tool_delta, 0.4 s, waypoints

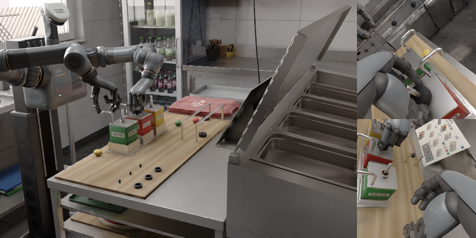R -277 415 1428, -3 100 -1, 88 3 48, 36, tips 17 21 124, 26 73 125, 6 73 125, -13 40 66. L -183 490 1666, 0 100 0, 55 0 84, 18, tips 17 -22 123, 26 -70 124, 6 -44 65, -13 -41 57. Base. Camera 649, -1 31 95, 100 2 0

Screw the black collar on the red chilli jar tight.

R499499500500500500501t500501500i500500500m500500500r500500500 L501497499501501529485t501489498i499509498m500500498r500499499 B500500500
